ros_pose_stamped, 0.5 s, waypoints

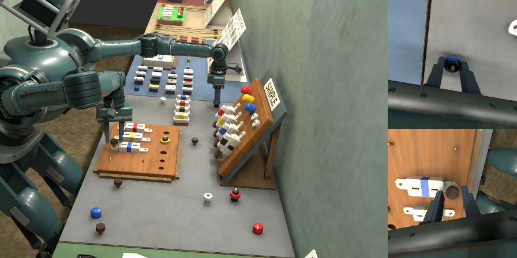R 293 -67 861, 0 0 -100, -90 -43 0, 32. L 584 427 834, 5 1 -100, 14 -99 0, 29. Base. Camera 696 -1318 1595, -10 88 -46, 98 15 8
right_pose: {position: {x: 0.2926, y: -0.0674, z: 0.8612}, orientation: {x: -0.845, y: 0.535, z: 0.001, w: 0.000}}
right_gripper: {position: 0.0324}
left_pose: {position: {x: 0.5839, y: 0.4271, z: 0.8341}, orientation: {x: -0.997, y: -0.071, z: -0.027, w: 0.003}}
left_gripper: {position: 0.0293}
base: {forward: 0.0000, left: 0.0000, turn_left: 0.000}

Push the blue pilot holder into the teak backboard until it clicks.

right_pose: {position: {x: 0.2925, y: -0.0672, z: 0.8604}, orientation: {x: -1.000, y: -0.026, z: -0.003, w: -0.002}}
left_pose: {position: {x: 0.5839, y: 0.4270, z: 0.8342}, orientation: {x: -0.997, y: -0.071, z: -0.027, w: 0.003}}
left_gripper: {position: 0.0000}
base: {forward: -0.0002, left: 0.0001, turn_left: 0.000}
